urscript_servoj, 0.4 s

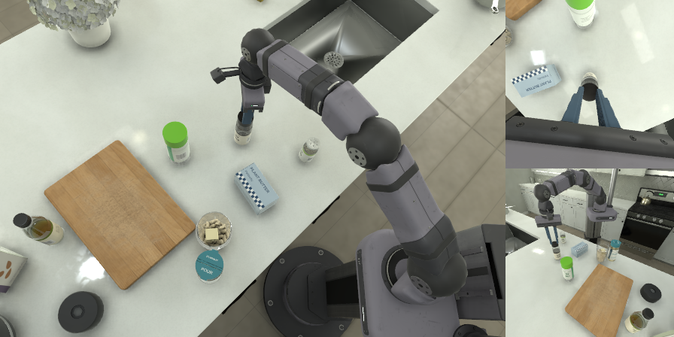R joints 48 54 51 0 75 125, 435 -415 160, 0 0 -100, 11 -99 0, 28. Torso joints 927. Camera 499 86 1024, -9 -37 -93, -99 -2 11
servoj([0.8373, 0.9361, 0.8917, 0.0038, 1.3176, 2.1903])
rq_move(200)
set_torso([0.927])

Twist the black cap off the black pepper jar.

servoj([0.8377, 0.9274, 0.8941, 0.0046, 1.3220, 2.1900])
rq_move(120)
